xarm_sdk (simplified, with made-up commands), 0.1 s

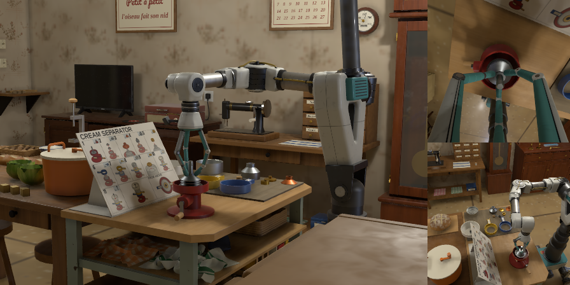R 485 166 139, 0 0 -100, -18 -98 0, 23, tips 0 -15 199, 17 10 199, -16 10 199. Base. Camera -628 1770 526, 53 -83 -14, -84 -54 1
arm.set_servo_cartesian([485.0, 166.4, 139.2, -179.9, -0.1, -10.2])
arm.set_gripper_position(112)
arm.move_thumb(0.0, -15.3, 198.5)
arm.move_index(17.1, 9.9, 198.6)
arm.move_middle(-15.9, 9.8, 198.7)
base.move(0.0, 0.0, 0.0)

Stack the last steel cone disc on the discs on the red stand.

arm.set_servo_cartesian([485.6, 166.5, 138.9, -179.8, 0.0, -10.2])
arm.set_gripper_position(120)
arm.move_thumb(0.0, -15.3, 198.1)
arm.move_index(17.6, 10.3, 198.5)
arm.move_middle(-16.5, 10.0, 198.6)
base.move(0.0, 0.1, 0.0)
